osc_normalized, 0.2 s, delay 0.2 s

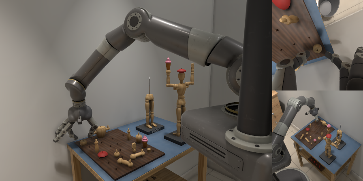R 647 408 61, 21 -3 -98, 17 99 1, 48, tips 0 -37 176, 30 123 159, 0 35 178, -30 125 157. Camera -278 472 454, 91 -36 -19, -37 -93 -3

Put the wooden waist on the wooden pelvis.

[0.000, 0.001, -0.062, 0.000, 0.000, 0.000, 0.37, 0.000, 0.000, 0.000, 0.000, 0.000, 0.000, 0.000, 0.000, 0.000, 0.000, 0.000, 0.000]
